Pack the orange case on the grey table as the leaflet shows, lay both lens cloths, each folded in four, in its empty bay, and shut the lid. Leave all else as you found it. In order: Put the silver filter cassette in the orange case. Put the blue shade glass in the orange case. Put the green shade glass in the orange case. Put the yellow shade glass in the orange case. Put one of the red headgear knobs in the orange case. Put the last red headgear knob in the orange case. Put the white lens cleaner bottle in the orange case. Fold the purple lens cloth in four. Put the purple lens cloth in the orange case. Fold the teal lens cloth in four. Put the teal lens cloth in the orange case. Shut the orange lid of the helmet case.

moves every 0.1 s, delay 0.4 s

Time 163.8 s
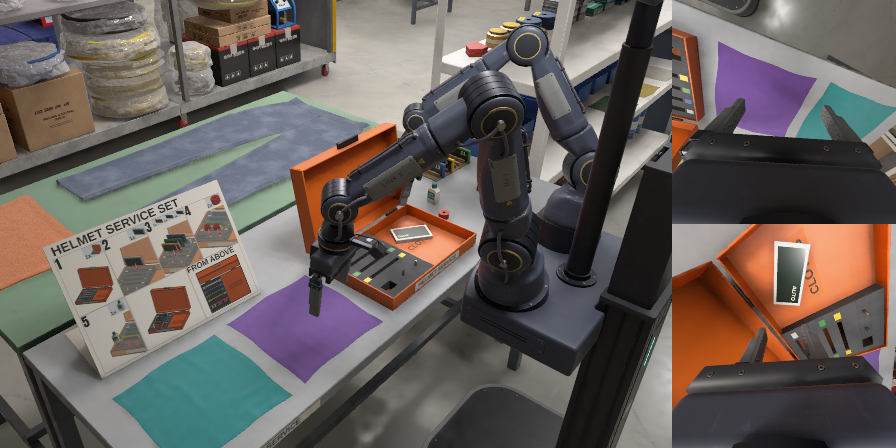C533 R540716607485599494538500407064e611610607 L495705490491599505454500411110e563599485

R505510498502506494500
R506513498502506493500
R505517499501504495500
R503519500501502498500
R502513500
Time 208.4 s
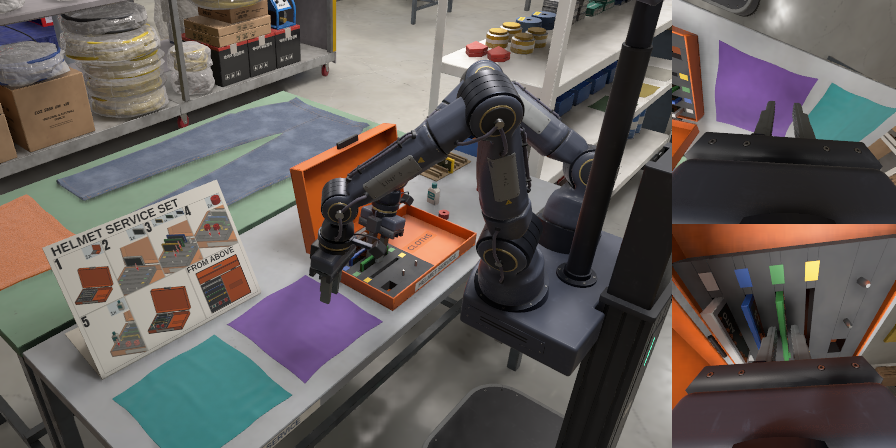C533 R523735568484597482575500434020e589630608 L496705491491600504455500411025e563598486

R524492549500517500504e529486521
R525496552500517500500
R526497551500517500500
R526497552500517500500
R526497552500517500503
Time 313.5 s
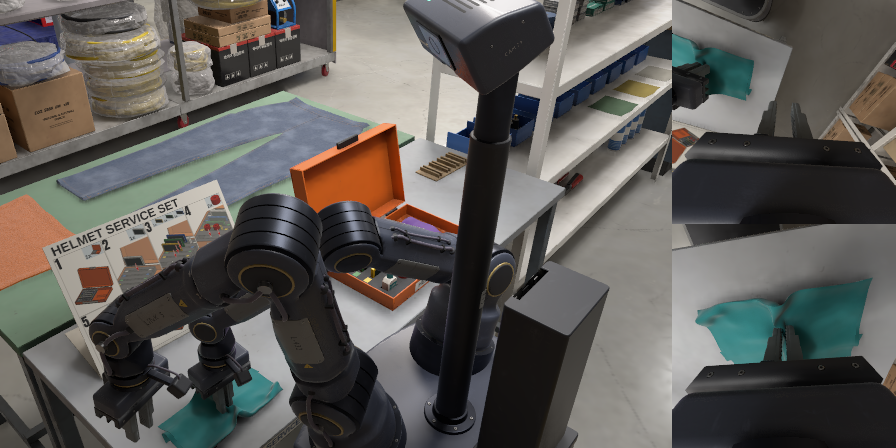C533 R445744452500600500431500428006e504635443 L422705407491600504455500411020e484597382

R501500500500500500535
hold
hold
hold
hold
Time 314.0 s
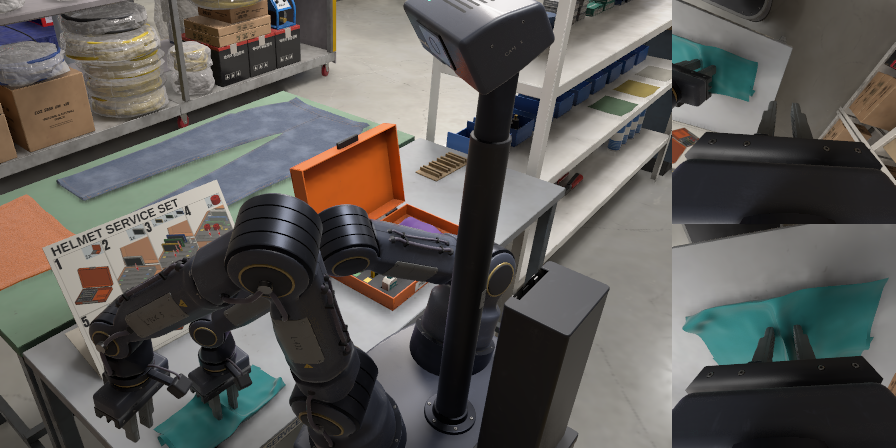C533 R445747452501600500431500428034e503637443 L422705407491600504455500411020e484597382

hold
R501499500
R501494500
R501490500e505496497
R502492500
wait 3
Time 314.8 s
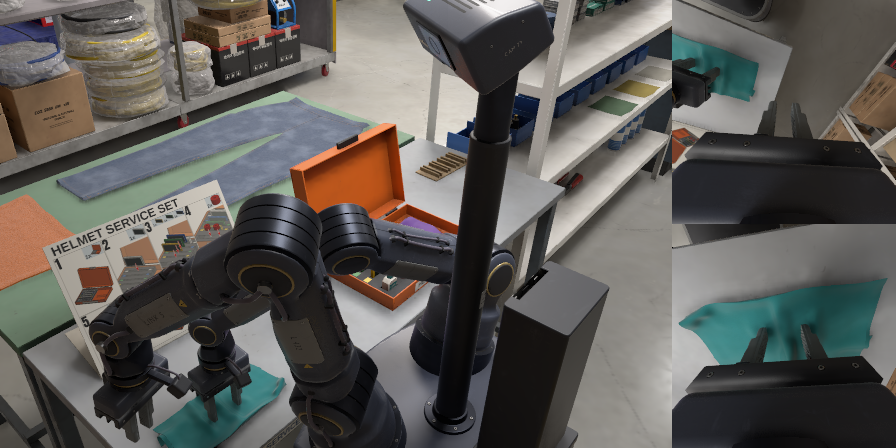C533 R444745452500600500431500428048e504636442 L422705407491600504455500411020e484597382

R500501496500500501500
R500503492
R500506493
R500508497
R501505500
hold
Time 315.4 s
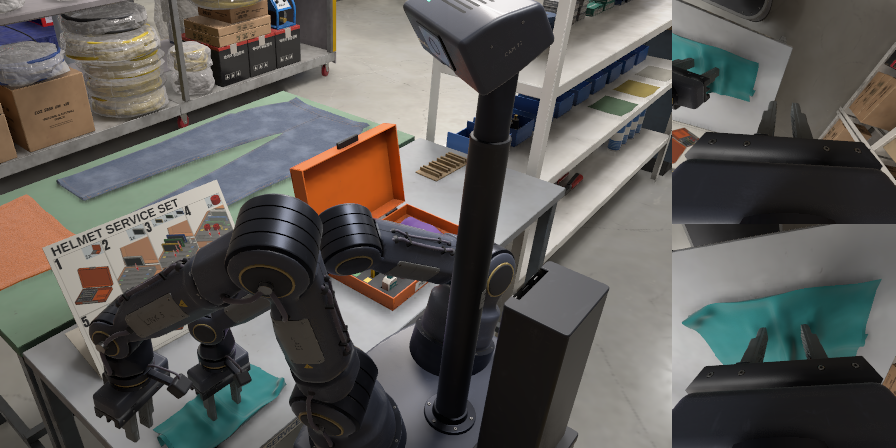C533 R444745451500600500431500428048e504636442 L422705407491600504455500411020e484597382

hold
R501501500500499500490
R501501500500499500490
R501501500500500500490
hold
hold
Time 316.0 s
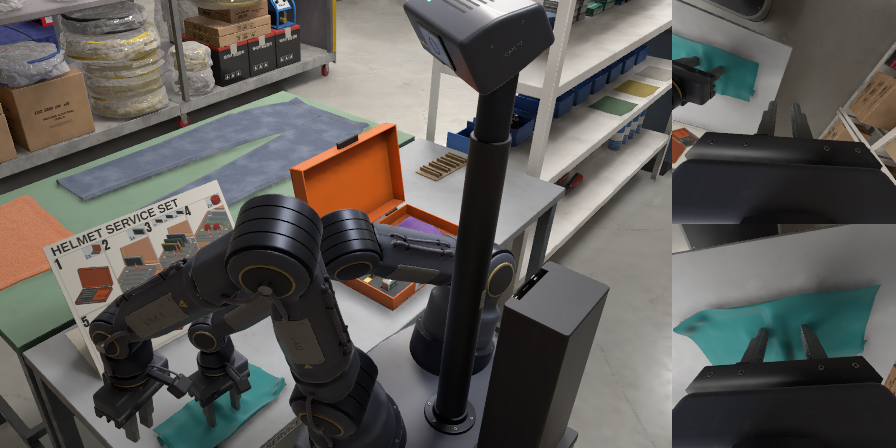C533 R444747449500600500431500428048e504637441 L422705407491600504455500411020e484597382

R502501501500500500490
R502501501500500500490
R502501501500500500490
hold
hold
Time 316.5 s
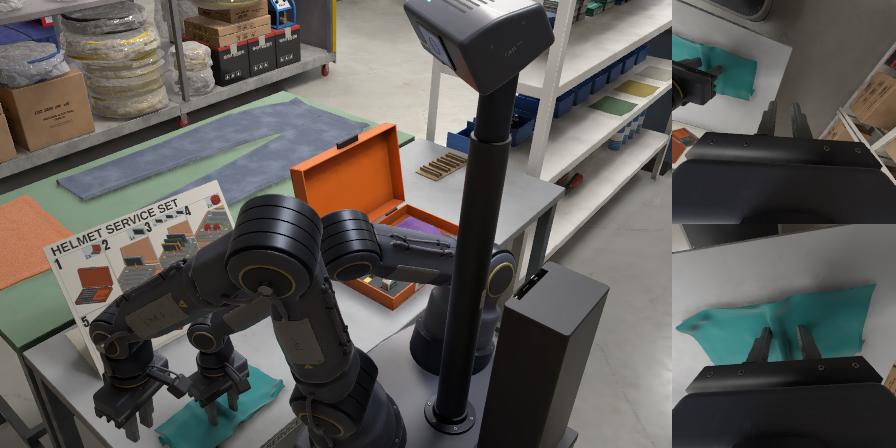C533 R444747449500600500431500428038e504638441 L422705407491600504455500411020e484597382

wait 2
R501501500500500500490
R501501500500500500490
R502501500500500500491
R502501501500500501491
R501501500500500501495
R501501500500500500495
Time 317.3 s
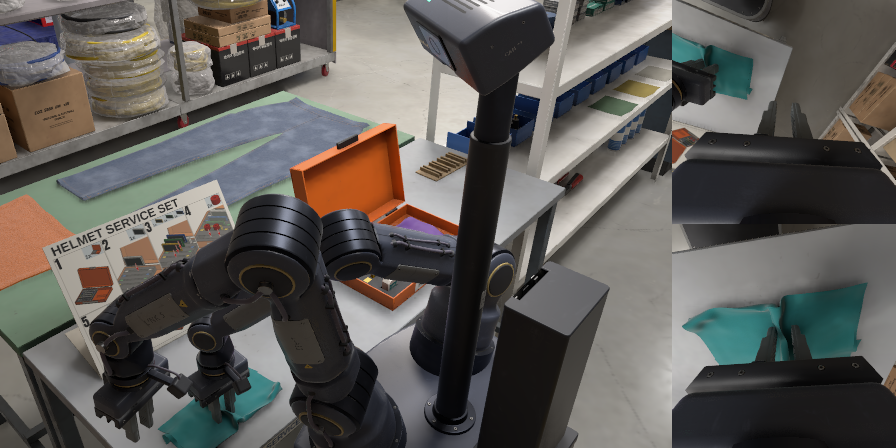C533 R444747449500600500431500427018e504638441 L422705407491600504455500411020e484597382

R501501500
hold
hold
R501501500500500500490
hold
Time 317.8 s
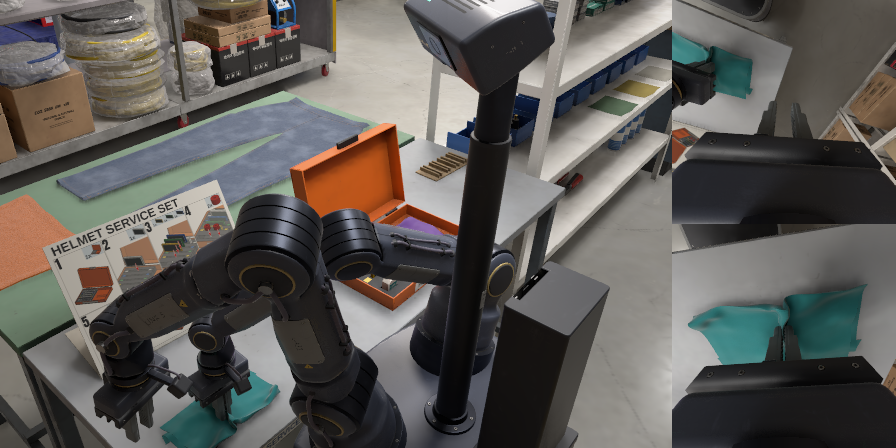C533 R444747449500600500431500427003e504637441 L422705407491600504455500411020e484597382

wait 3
R502500500
R502495501
R501490501
R501491500
hold
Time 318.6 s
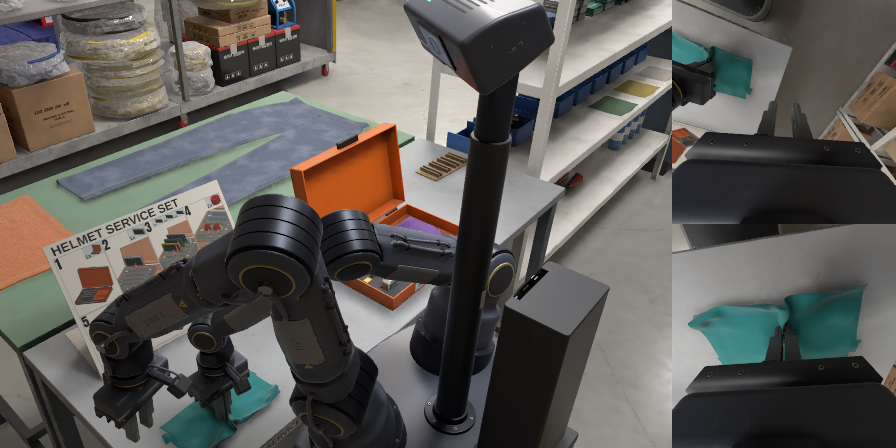C533 R444747449500600500431500427003e504637441 L422705407491600504455500411020e484597382

hold
hold
R501505501
R501509501500500500540
R501507501500500500540
R501502500500500501540
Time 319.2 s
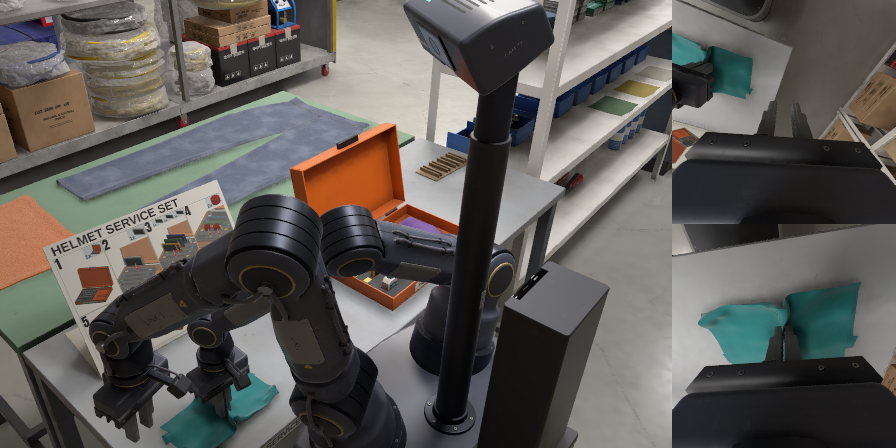C533 R444744449500600500431500427003e505636441 L422705407491600504455500411020e484597382

R501500500500500501540
R501500500500500500540
R501500500500500500537
hold
hold
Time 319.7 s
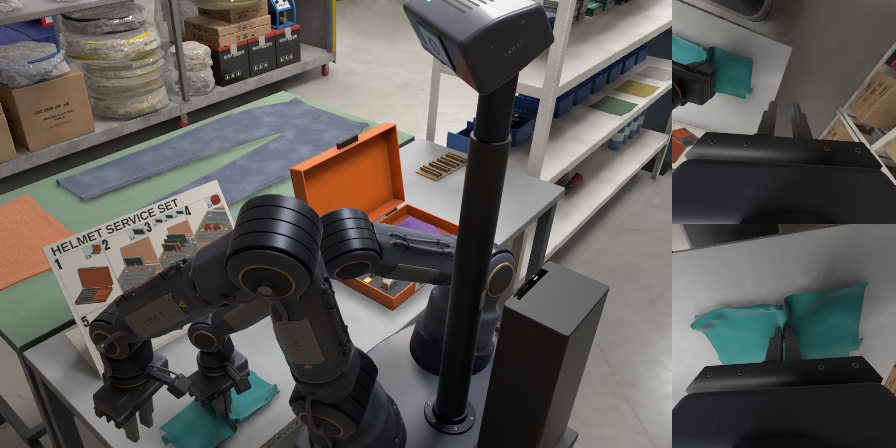C533 R444747450500600500431500428003e504637441 L422705407491600504455500411020e484597382

hold
hold
hold
hold
R501499500
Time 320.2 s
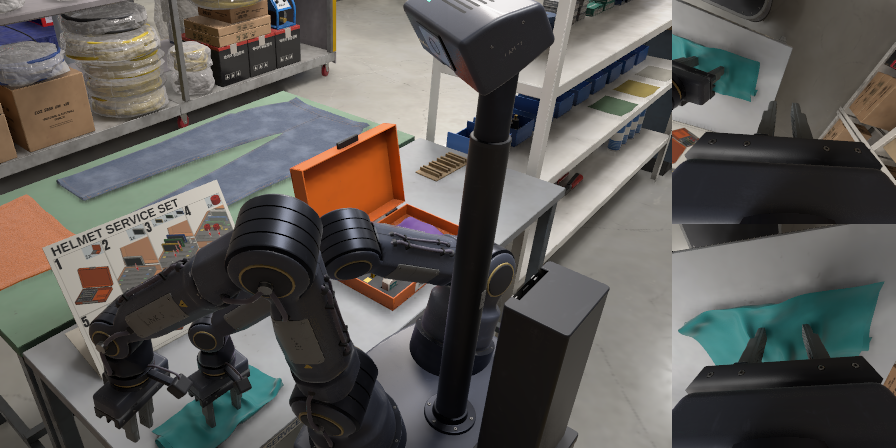C533 R444747450500600500431500428051e504637441 L422705407491600504455500411020e484597382

R501495500
R501490500
R501491500
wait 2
R500501505500500500491
R499503508500500499500
R499507506
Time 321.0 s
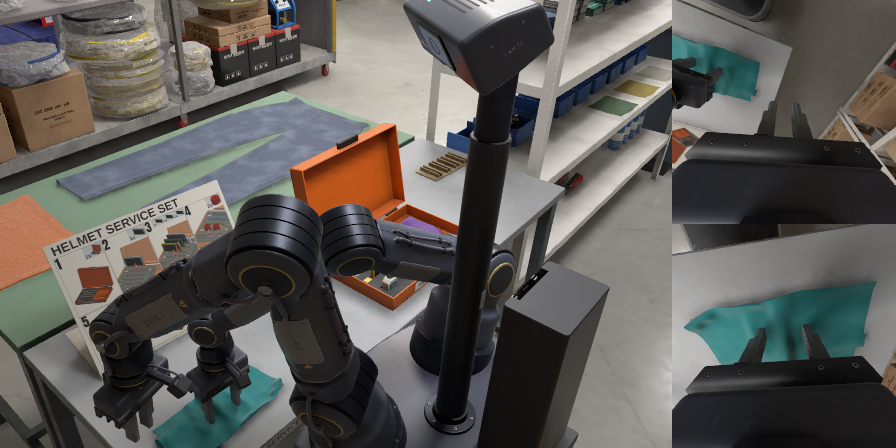C533 R444744450499600500431500428052e505635441 L422705407491600504455500411020e484597382

R500509502
hold
hold
R502502500500500500490
R502502500500500500490
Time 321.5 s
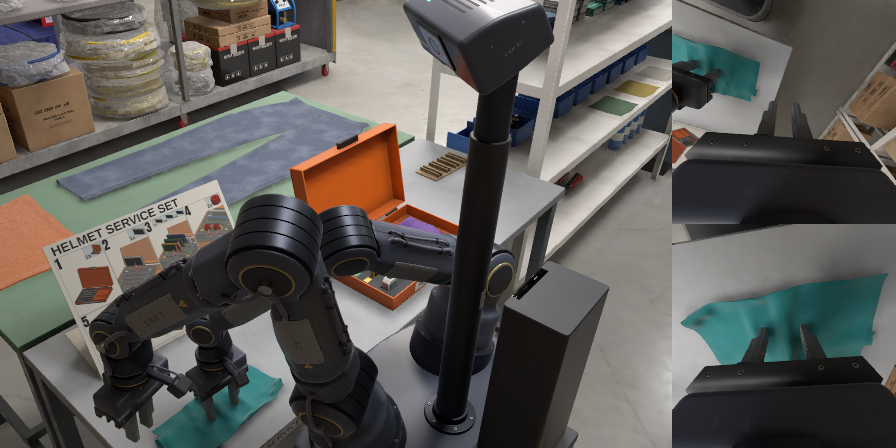C533 R443747452501600500431500427042e503637443 L422705407491600504455500411020e484597382

R502502501500500500490
R502502501500500500490
R502502501500500500490
R502502500500500500490
R502502500500500499493
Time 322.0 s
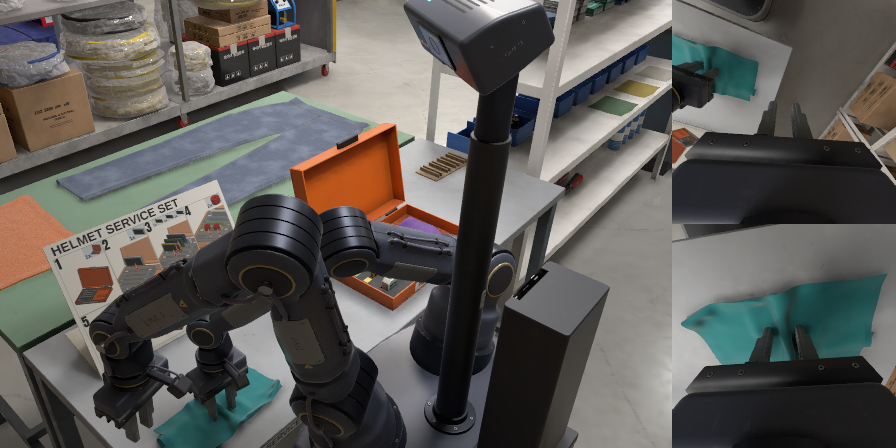C533 R443747452500600500431500427026e503637443 L422705407491600504455500411020e484597382

R502502501500500499493
R502502501
hold
hold
hold
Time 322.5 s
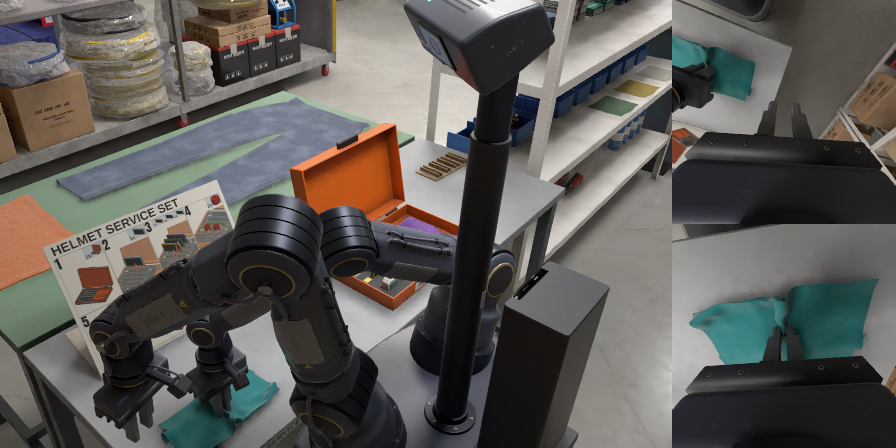C533 R443747452500600500431500427007e502637443 L422705407491600504455500411020e484597382

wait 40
R502499501
R502493501
R502491500e504497496
hold
R501498500
R501499500
hold
hold
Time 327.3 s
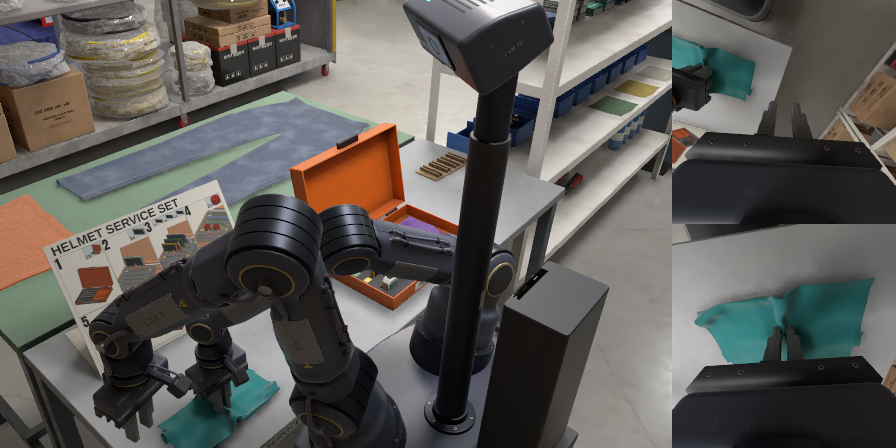C533 R444744452501600500431500427007e504636442 L422705407491600504455500411020e484597382

R501504499
R501509499500500501539
R501507500
hold
hold
hold
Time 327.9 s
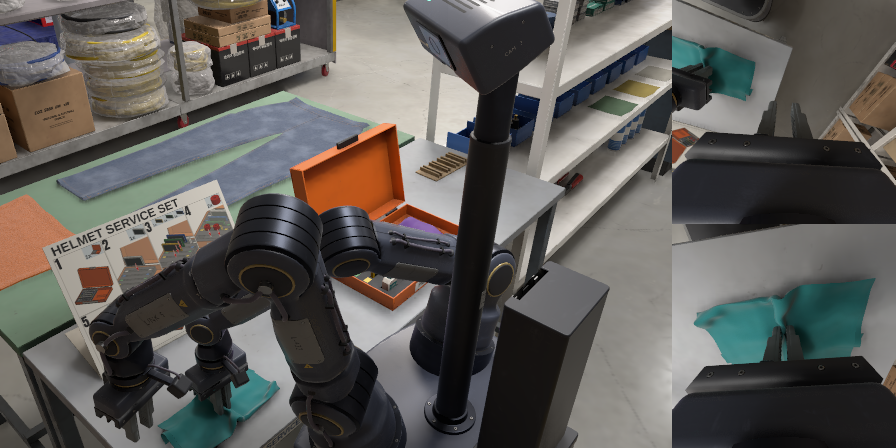C533 R443746452500600500431500427007e503637442 L422705407491600504455500411020e484597382

hold
hold
hold
hold
hold
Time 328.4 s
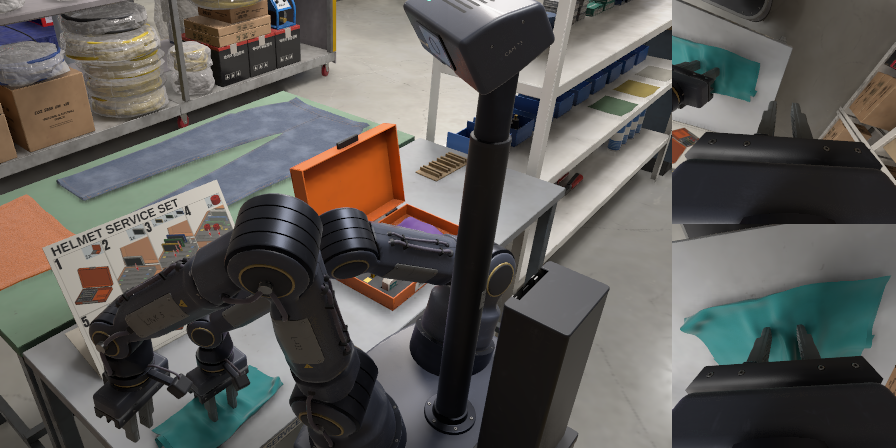C533 R443747452500600500431500427043e503638442 L422705407491600504455500411020e484597382

hold
R501495500
R502490500
hold
R501497500
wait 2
R505500501
R509502501500501500500
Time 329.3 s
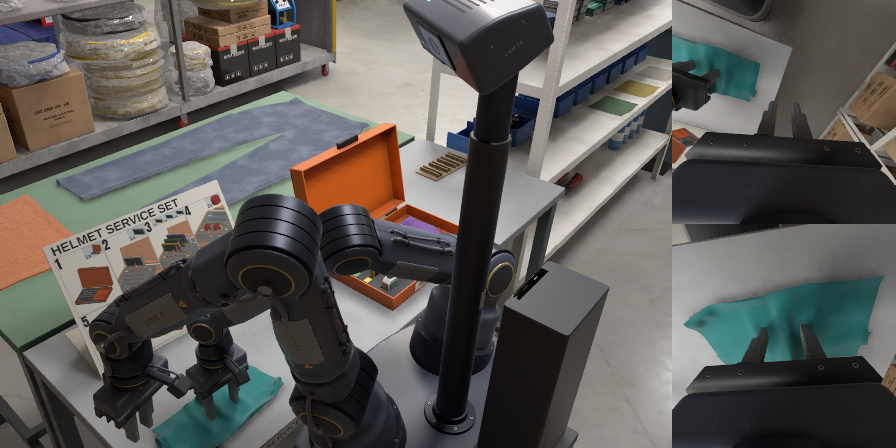C533 R444744452500600500431500427046e504636442 L422705407491600504455500411020e484597382

R508505500
R504508500
hold
hold
R501501500
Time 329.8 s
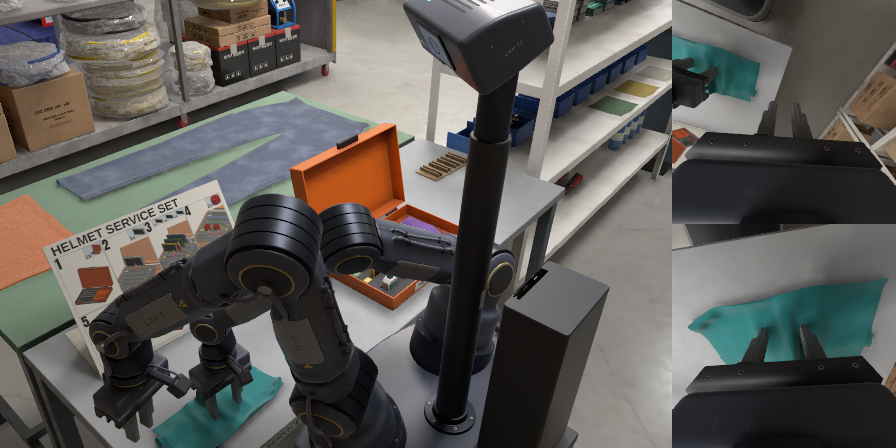C533 R446745452500600500431500428046e504635442 L422705407491600504455500411020e484597382

R501501500500500500490
R501501501500500500490
R501501501500500500490
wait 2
R501501500500500500490
R501501500500500500490
R502501500500500500490
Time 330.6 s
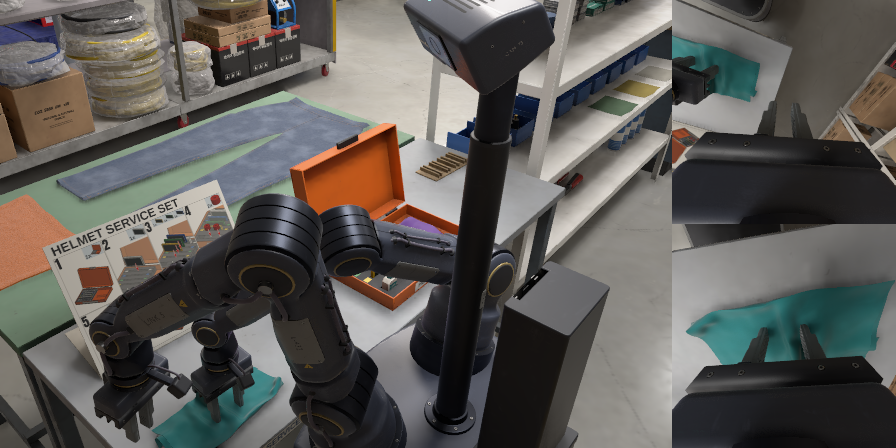C533 R446747452500600500431500428036e504636442 L422705407491600504455500411020e484597382

R502501500500500500490
R502501500500500500492
R502501501500500500492
R502501501500500500495
R501501500500500500495
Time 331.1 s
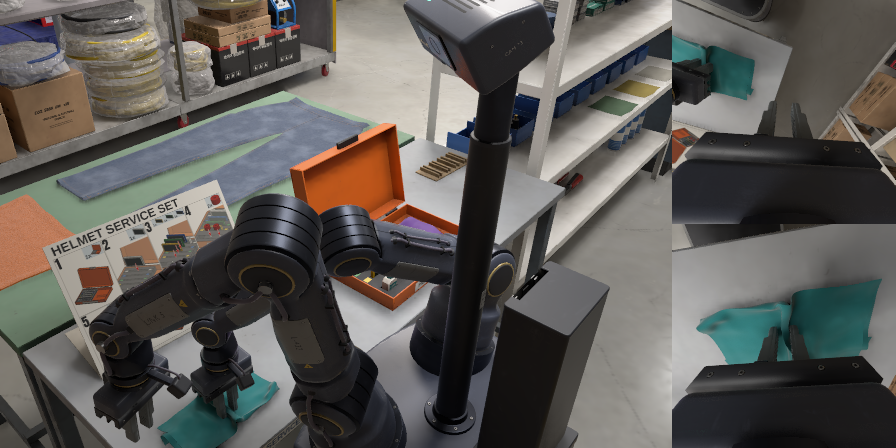C533 R446747452500600500431500428017e504636442 L422705407491600504455500411020e484597382

hold
hold
hold
R502501501500500500490
hold
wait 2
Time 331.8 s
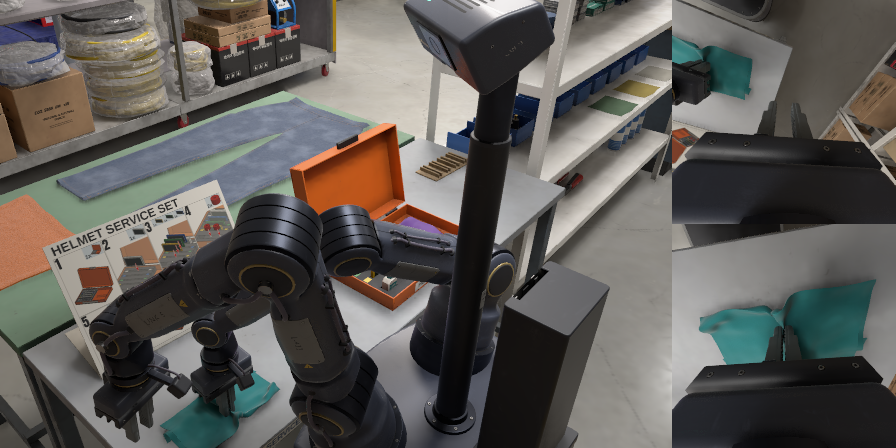C533 R446747452500600500431500428003e504636442 L422705407491600504455500411020e484597382

R501498500
R501492500
R501490500
hold
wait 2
R501504500
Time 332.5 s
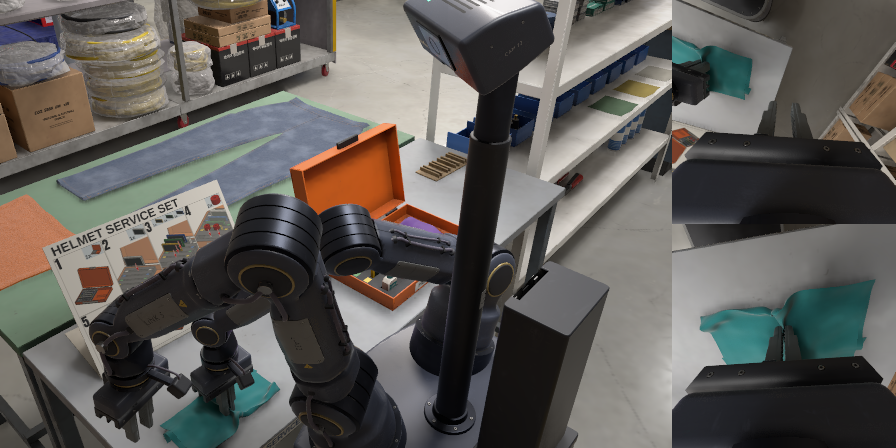C533 R446746452500600500431500428003e504635442 L422705407491600504455500411020e484597382

R502509500500500500540
R502507501500500500540
R501502501500500500540
R501500500500500500538
hold
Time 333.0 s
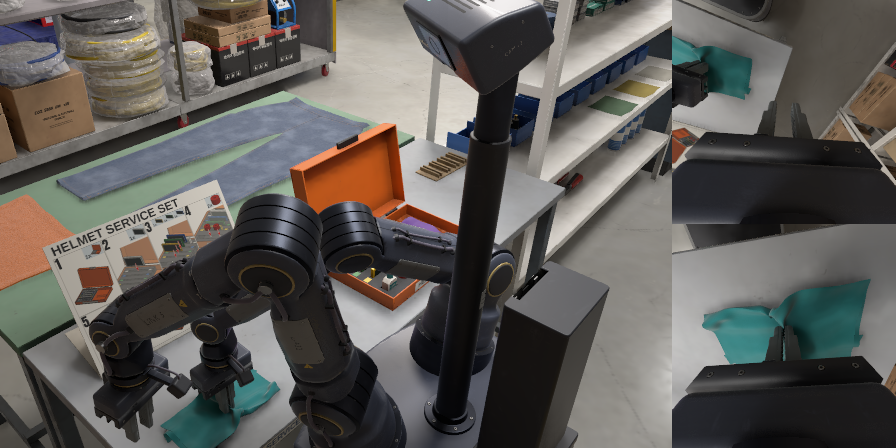C533 R446745452500600500431500428003e504635442 L422705407491600504455500411020e484597382

hold
hold
hold
R501499500
R501495500
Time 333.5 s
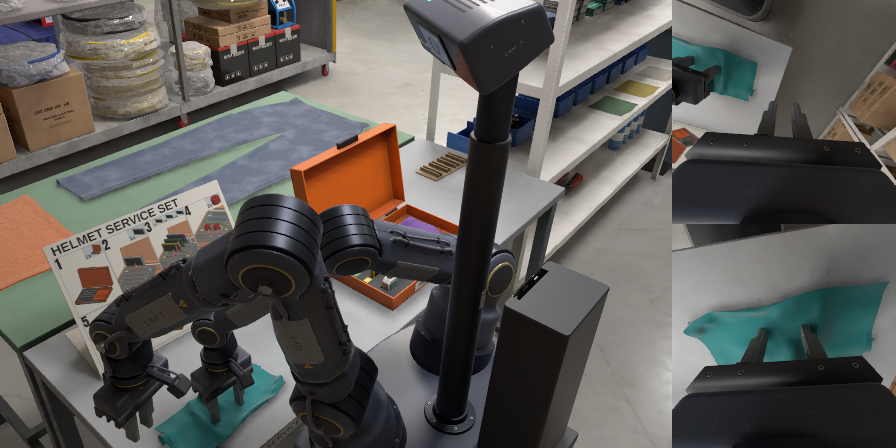C533 R446747452501600500431500428050e504636442 L422705407491600504455500411020e484597382

R501490500
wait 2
R501499500
hold
R501500500500500501503
R500504501
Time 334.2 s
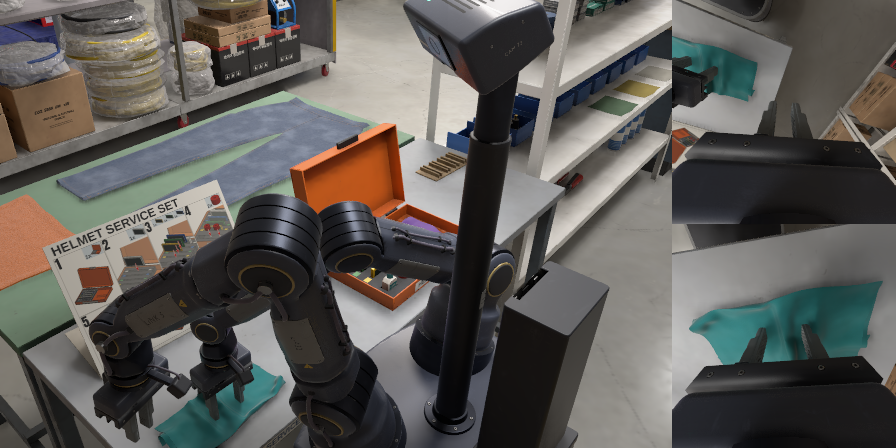C533 R446744452501600500431500428050e504635442 L422705407491600504455500411020e484597382

R499509501
R500507501
hold
R502501500500500501490
R501501500500500500490
R501501500500500500490
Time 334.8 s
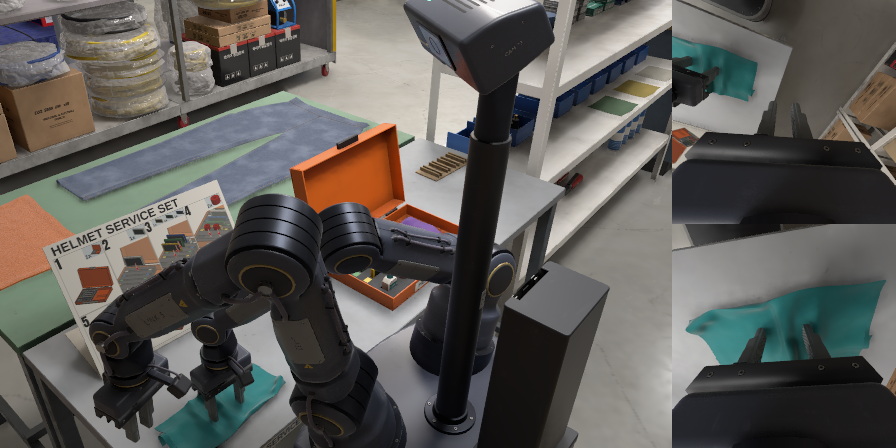C533 R445746452500600500431500428053e504636442 L422705407491600504455500411020e484597382

hold
R502500500500500500490
R502500500500500500490
R502501500500500500490
R502501500500500500490
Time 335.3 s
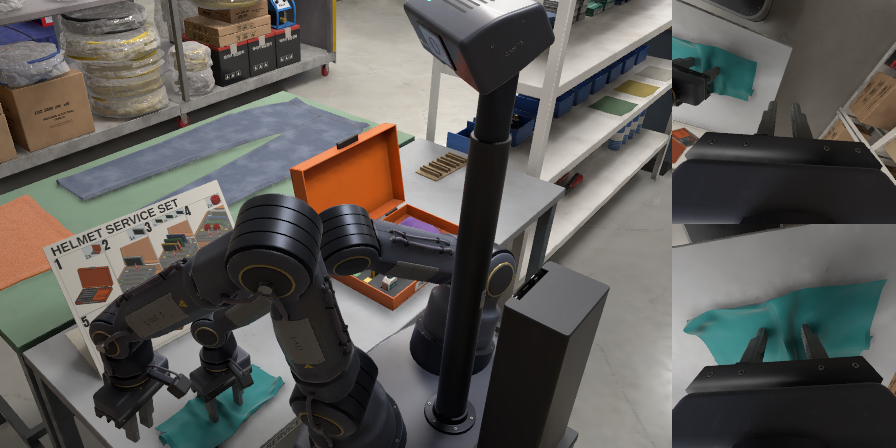C533 R445747452500600500431500428043e503636442 L422705407491600504455500411020e484597382

R502500500500500500490
R502500500500500500490
R501501500500500500490
R501501500500500500490
R501500500500500500490
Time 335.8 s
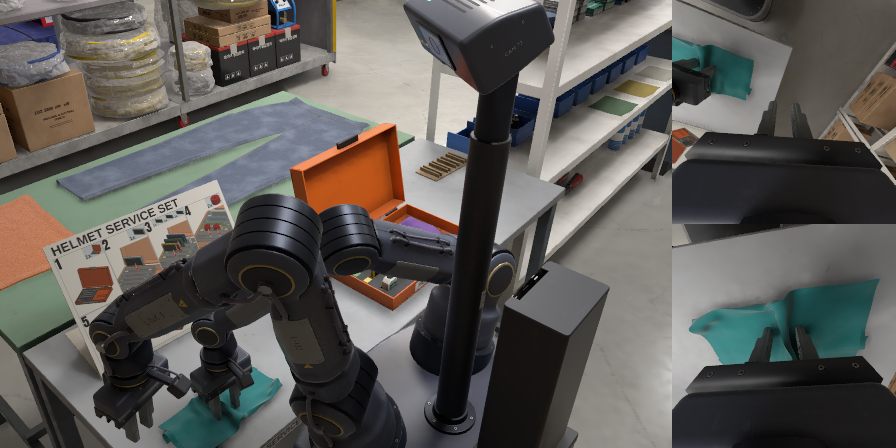C533 R445747452500600500431500428024e504636442 L422705407491600504455500411020e484597382

R502501500500500500493
R502501501500500500493
R502501501500500500493
hold
R502501500500500500495
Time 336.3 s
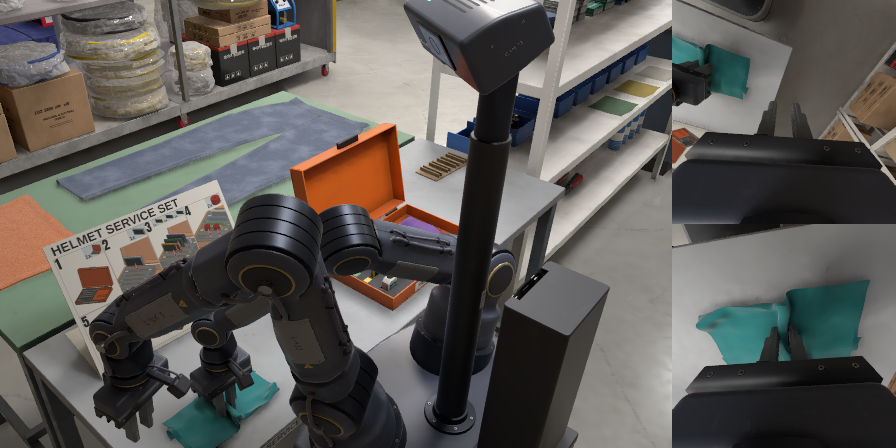C533 R445747452500600500431500428013e503636442 L422705407491600504455500411020e484597382

hold
hold
hold
hold
hold
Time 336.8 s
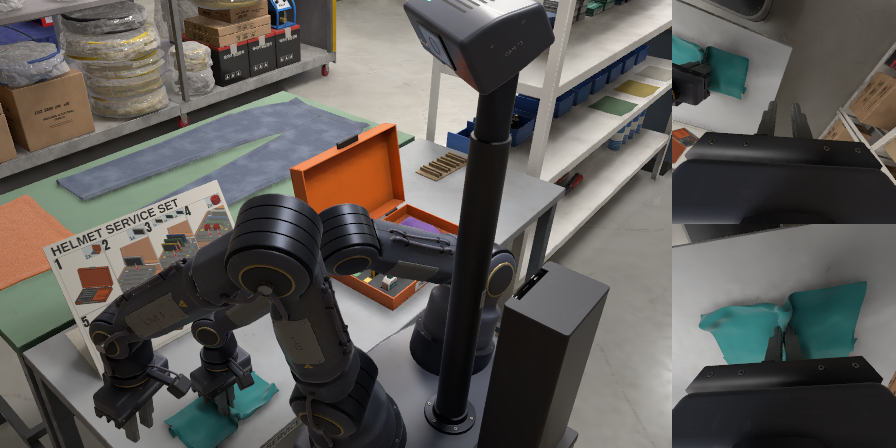C533 R445747452499600500431500428004e504636442 L422705407491600504455500411020e484597382

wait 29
R501500500
R501495500
R502490501
R502491500
R501496500
hold
hold
hold
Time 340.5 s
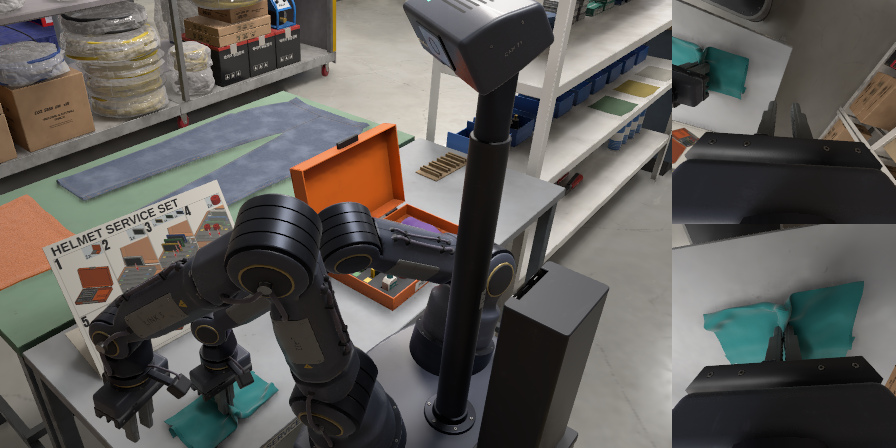C533 R445745452500600500431500428003e504635442 L422705407491600504455500411020e484597382

R501486500e505495498
R501472500e511487498
R502459500e515480500
R502454501e516478503
R504450502500499500500e518477505
R507451507500497500500e519476507
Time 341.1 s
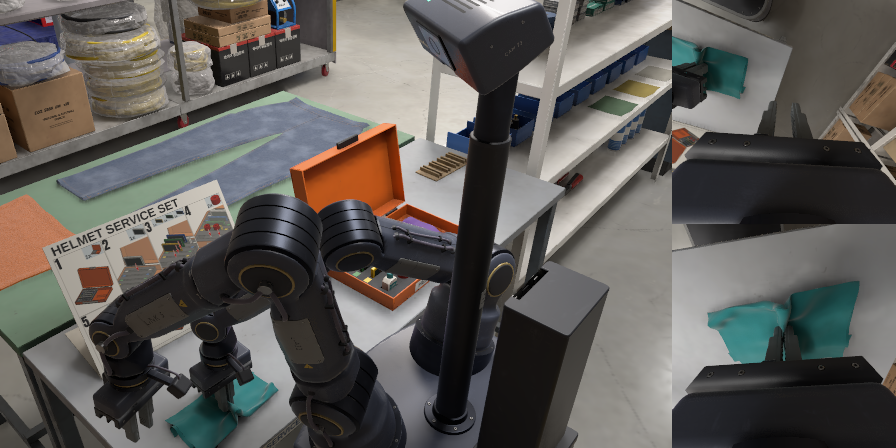C533 R445740452499600500431500428003e507632442 L422705407491600504455500411020e484597382

R516462520500493500500e519474513
R524473533500489500500e518473520
R530482541500487499500e518474525
R532487544500485500500e518476527
R533490545500485500500
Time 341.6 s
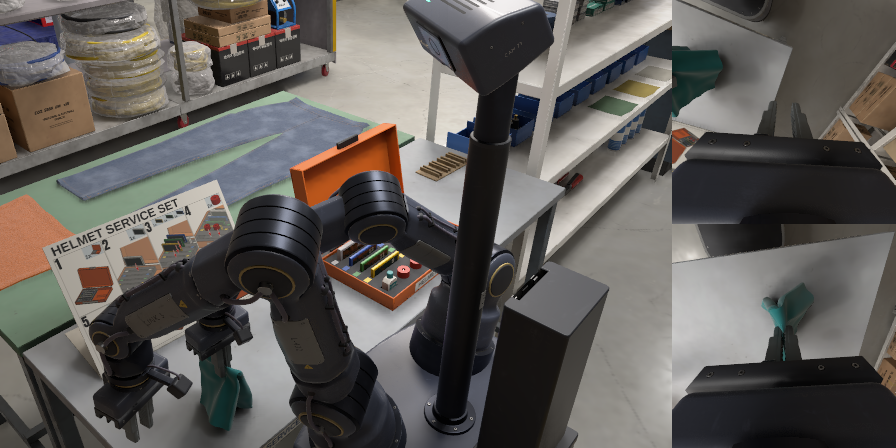C533 R446718454499600500432499426003e515621444 L422705407491600504455500411020e484597382

R534489545501485500500
R534489545501485500500
R533489544500485499500
R533489545500485499500
R532490544501485500500e522488527
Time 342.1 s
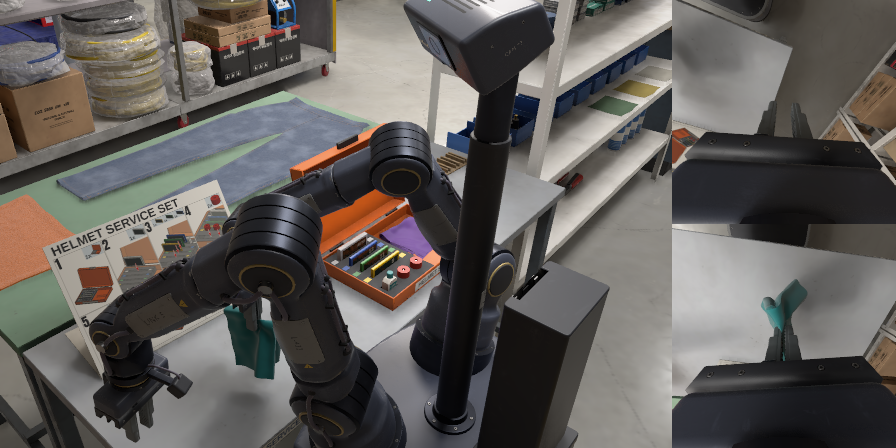C533 R461708475499600499452499412003e525607458 L422705407491600504455500411020e484597382

R533489545501484500500e524490526
R534489545501484500500e525491528
R533489545500485500500e525493529
R533490544500485500500
R533491546501485500500
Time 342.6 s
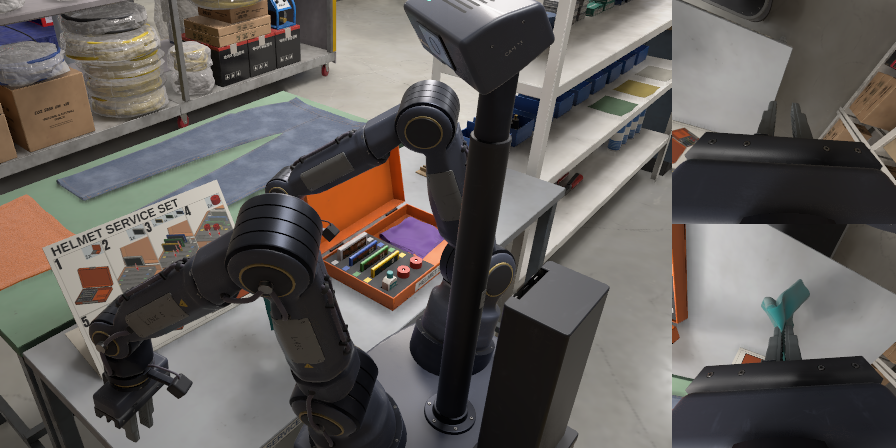C533 R478703499499600499479499402003e537598475 L422705407491600504455500411020e484597382

R532493546501485500500
R530496546501485499500
R530497548501485499500
R529498547501485500500e505503517
R529500547500485500500
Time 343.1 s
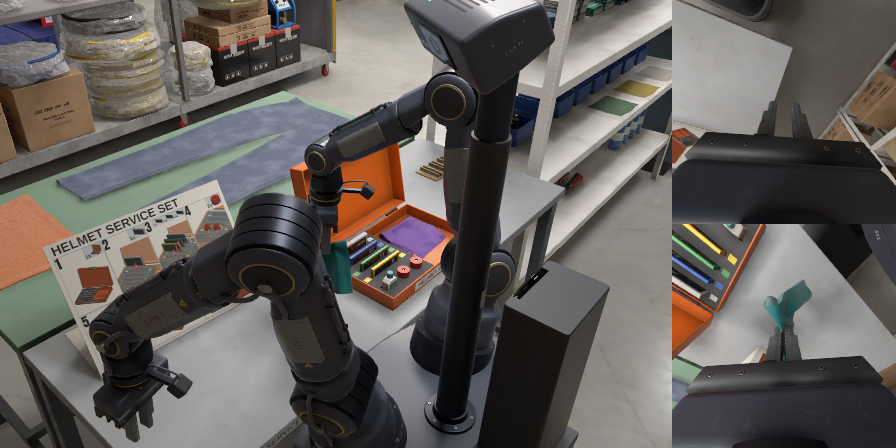C533 R496697526499600499510500401003e554595493 L422705407491600504455500411020e484597382

R529500548500484500500
R529500548501484500500
R530499549501484500500
R529499548501485500500
R529500548501485500500
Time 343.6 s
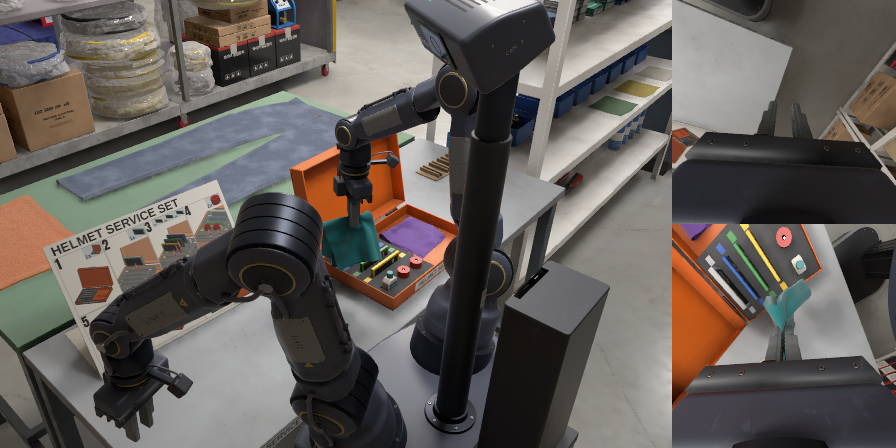C533 R510696549499600499535499406003e556596502 L422705407491600504455500411020e484597382

R529500547501485500500e492512524
R528501547501485500500e491515526
R526503547501487500500e492518529
R523508545501491500500e492521532
R520512544500494500500
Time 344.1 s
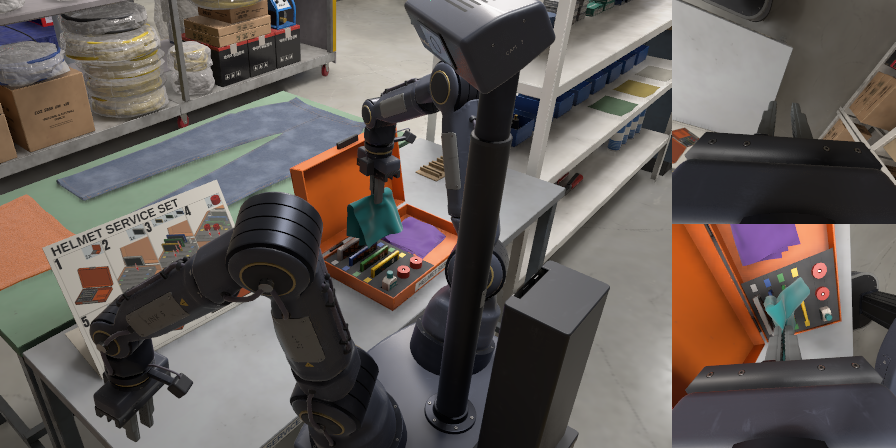C533 R526697578500600499562500422003e554601516 L422705407491600504455500411020e484597382

R517518542
R514523536
R510529523
R506533509
R507532498
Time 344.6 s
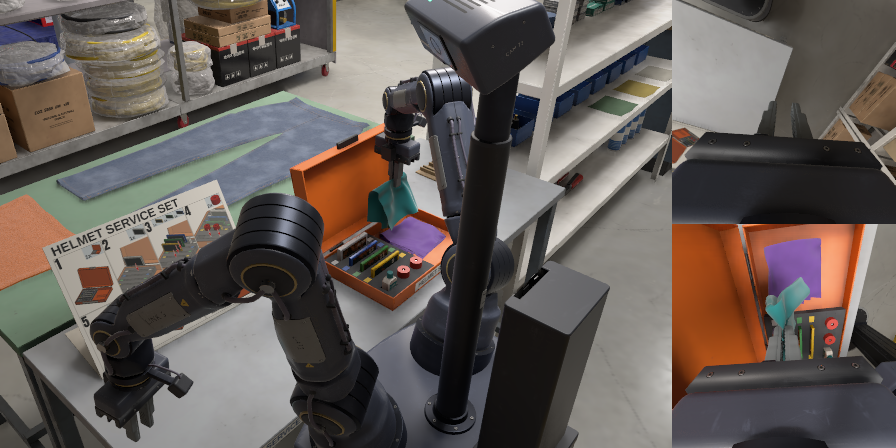C533 R538700601500600499575499434003e550611530 L422705407491600504455500411020e484598382

R512529491501500500500
R519521485
R525513482e508492495
R528511481e509492495
R527512482
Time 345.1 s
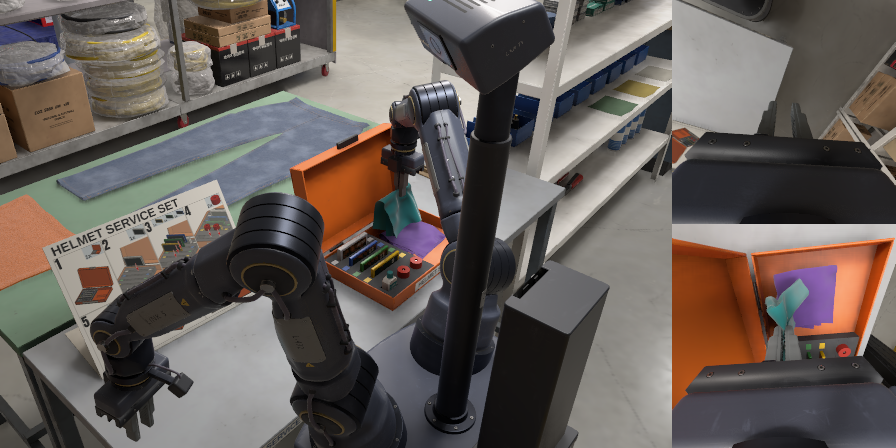C533 R543717611500600499575500434003e549622542 L422705407491600504455500411020e484598382

R525517483
R522520485
R521522486
R521522486
R521523485
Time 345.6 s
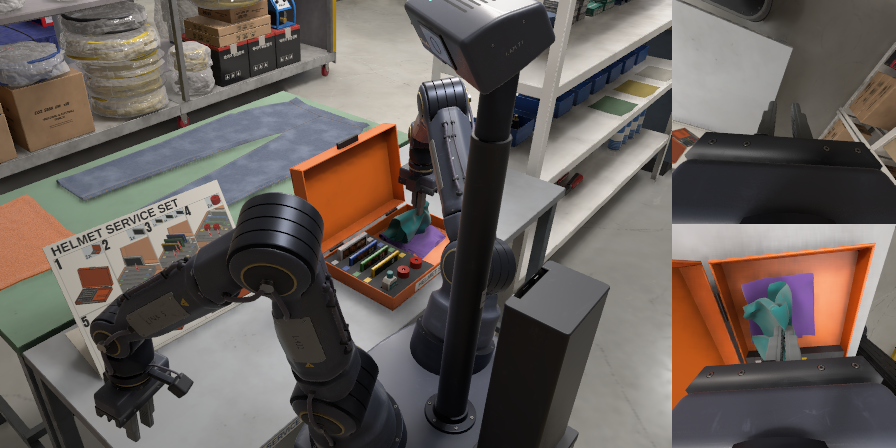C533 R557726602500600500575500434003e555619541 L422705407491600504455500411020e484597382

R520522486
R519521487
R517518489
R510510493
hold
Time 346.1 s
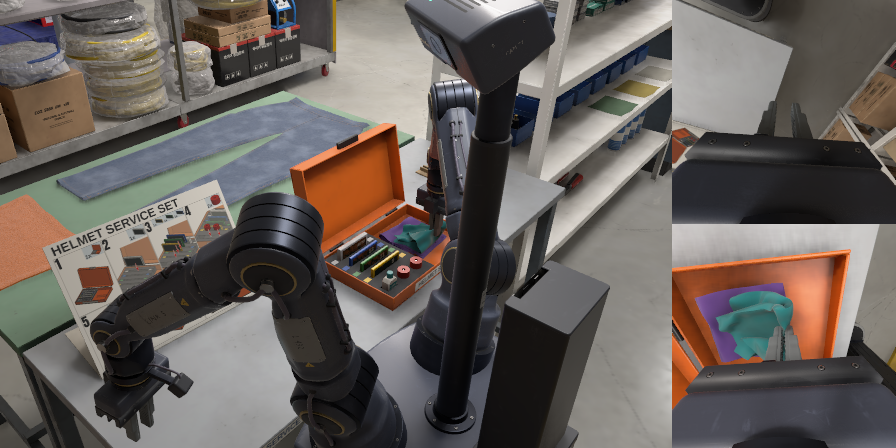C533 R567737595500600500575500434003e559621543 L422705407491600504455500411020e484597382

hold
hold
R494492504
R487484508e489495495
R482478511e487493493
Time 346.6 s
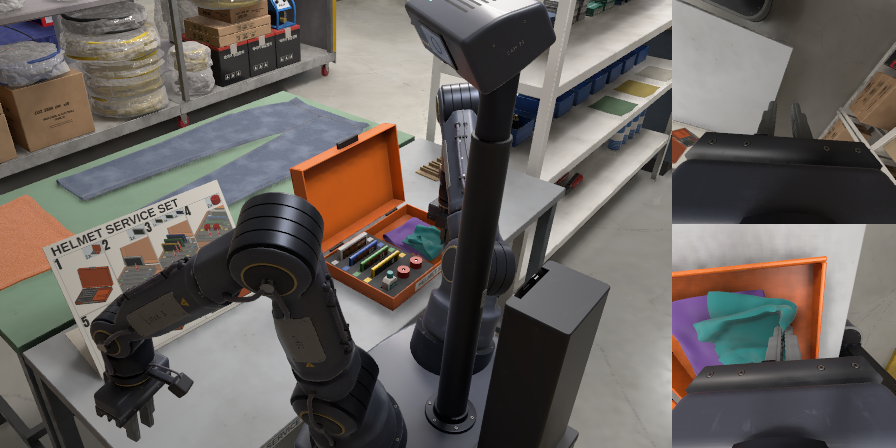C533 R573745591500600500575500434003e563623546 L422705407491600504455500411020e484597382

R482477512e489493493
R482476512
R481476513
R481476513
R481476513
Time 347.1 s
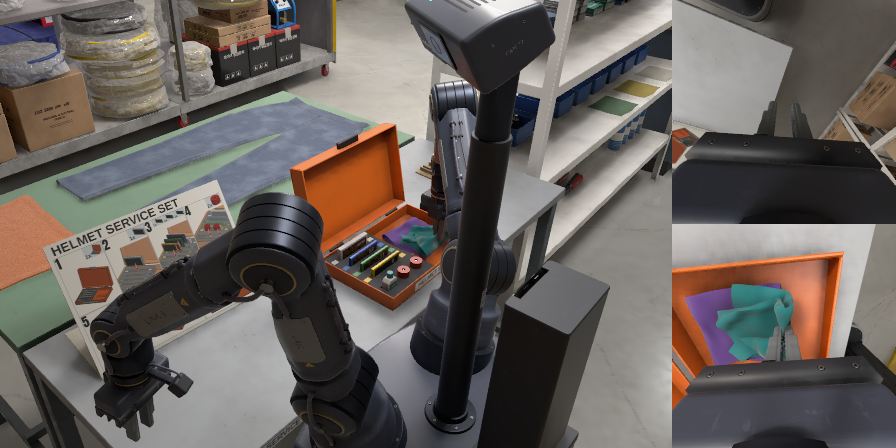C533 R567738595500600500575500434003e559621544 L422705407491600504455500411020e484597382

R480477513
R480478513
R480478513
R481477512
R484473510
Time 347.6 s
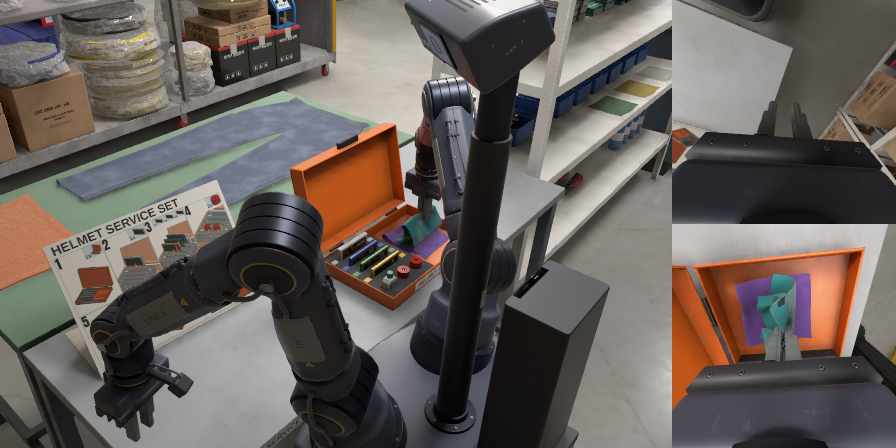C533 R557725602500600500575500434003e555618540 L422705407491600504455500411020e484597382

R490471506e495496495
R495471503
R497475502
R500485501
hold
